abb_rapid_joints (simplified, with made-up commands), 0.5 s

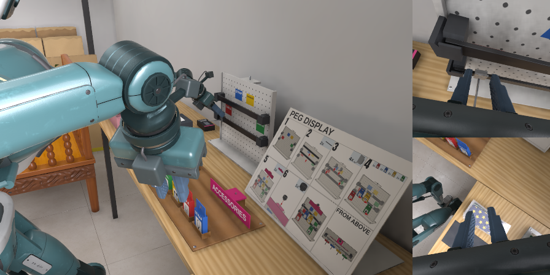R joints 55 112 -40 128 -56 75 -30, 306 -354 308, 25 34 -91, 79 -61 -1, 22. L joints 65 43 -61 63 51 -51 -153, 708 379 147, 69 5 -72, 9 -100 1, 30. Torso joints 367. Base. Camera 196 -765 574, 34 85 -39, 93 -37 0
T_ROB_R: MoveAbsJ [55.5,111.9,-39.5,128.0,-56.5,75.0,-30.2], v10, fine, tool0;
T_ROB_R: g_MoveTo 22.1;
T_ROB_L: MoveAbsJ [65.1,43.2,-60.8,63.4,51.4,-51.1,-153.3], v10, fine, tool0;
T_ROB_L: g_MoveTo 30.1;
Set_torso [367.4];
Set_base [0.0,0.0,0.0];

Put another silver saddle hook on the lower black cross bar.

T_ROB_L: MoveAbsJ [58.5,58.3,-59.5,93.8,46.8,-59.6,-136.6], v300, fine, tool0;
Set_base [-0.1,0.2,0.0];
